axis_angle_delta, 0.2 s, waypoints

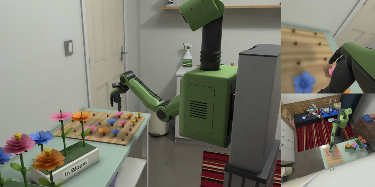R 710 -266 118, 3 6 -100, 92 -38 0, 51, tips 15 1 124, 15 92 125, 7 43 74, -10 41 66. Base. Camera -216 791 643, 55 -78 -30, -82 -57 -1

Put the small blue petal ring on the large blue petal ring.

position: -0.2 2.6 -2.3; rotation: 0.31 -0.22 0.92 2.7; gripper: 5.2; index: 0.0 0.0 0.0; middle: 0.0 0.0 0.0; ring: 0.0 0.0 0.0
base: 0.0 0.0 0.0
